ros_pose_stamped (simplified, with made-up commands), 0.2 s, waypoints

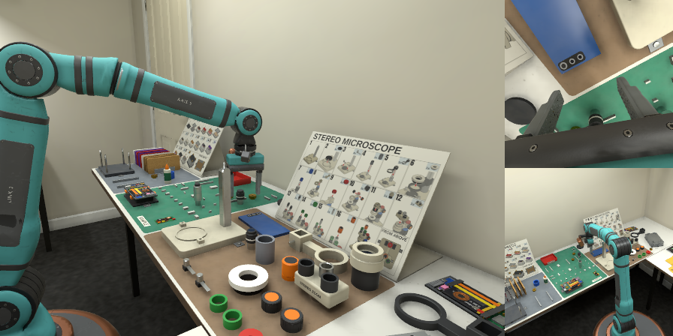R 436 -548 859, 0 2 -100, -48 88 1, 75. Base. Camera -507 -795 1182, 94 22 -24, 23 -97 0
pose: {position: {x: 0.4364, y: -0.5475, z: 0.8592}, orientation: {x: -0.246, y: 0.969, z: 0.007, w: 0.004}}
gripper: {position: 0.0754}
base: {forward: 0.0000, left: 0.0000, turn_left: 0.000}

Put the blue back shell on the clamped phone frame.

pose: {position: {x: 0.3874, y: -0.5971, z: 0.8395}, orientation: {x: -0.325, y: 0.946, z: 0.003, w: 0.000}}
gripper: {position: 0.0834}
base: {forward: 0.0001, left: 0.0001, turn_left: 0.000}
